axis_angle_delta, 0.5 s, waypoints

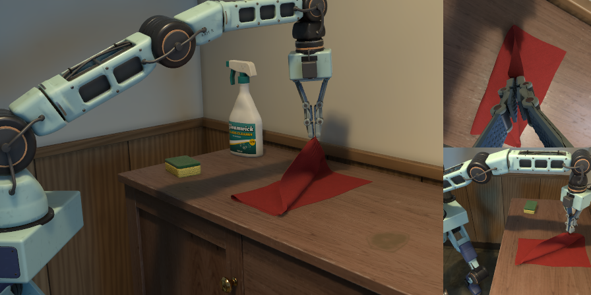R 587 411 131, 5 4 -100, 100 -7 4, 2. Camera 568 -978 429, -14 96 -24, 99 13 -5

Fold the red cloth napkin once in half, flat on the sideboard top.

position: 4.2 -1.7 0.2; rotation: 0.26 -0.25 -0.93 14.7; gripper: 0.5
